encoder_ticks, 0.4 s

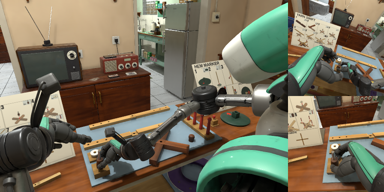R joints 88 5 -97 92 22 -84 151, 551 144 52, 44 51 -74, 76 -65 0, 21, tips 15 29 124, 24 64 125, 7 66 124, -10 40 61, -21 40 55. L joints 29 42 27 125 84 -92 51, 442 262 285, 7 -79 -61, -100 -9 0, 48, tips 15 -15 124, 21 -78 125, 4 -78 125, -12 -79 122, -27 -81 109. Torso joints 189. Base. Camera 62 443 552, 61 -68 -40, -75 -66 -2
3045,2109,946,3095,2300,1098,3767,21,15,29,124,24,64,125,7,66,124,-10,40,61,-21,40,55,2374,2530,2356,3465,3008,999,2628,48,15,-15,124,21,-78,125,4,-78,125,-12,-79,122,-27,-81,109,189,0,0,2048

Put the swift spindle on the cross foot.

3057,2114,966,3110,2314,1082,3752,6,16,37,122,23,59,123,6,62,123,-10,41,57,-21,40,52,2373,2530,2357,3466,3008,999,2628,48,15,-15,124,21,-78,125,4,-78,125,-12,-78,122,-27,-81,109,189,0,0,2048
